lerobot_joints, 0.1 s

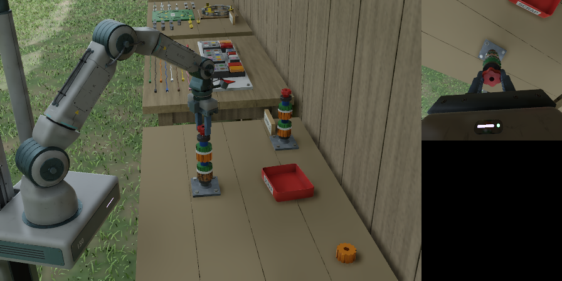R joints -54 37 3 86 -2 56 6, 383 478 238, 0 1 -100, 78 -63 -1, 37. Torso joints 593. Base. Camera 787 -1048 1006, -21 86 -46, 97 23 -3
{"j1.pos": -53.8, "j2.pos": 37.4, "j3.pos": 3.0, "j4.pos": 85.9, "j5.pos": -1.8, "j6.pos": 56.3, "j7.pos": 6.0, "grip.pos": 33, "t1.pos": 592.9, "forward.pos": 0.0, "left.pos": 0.0, "turn_left.pos": 0.0}

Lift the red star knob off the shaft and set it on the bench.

{"j1.pos": -48.8, "j2.pos": 37.2, "j3.pos": 10.2, "j4.pos": 86.8, "j5.pos": -6.8, "j6.pos": 55.7, "j7.pos": -18.9, "grip.pos": 24, "t1.pos": 593.0, "forward.pos": 0.0, "left.pos": 0.0, "turn_left.pos": 0.0}
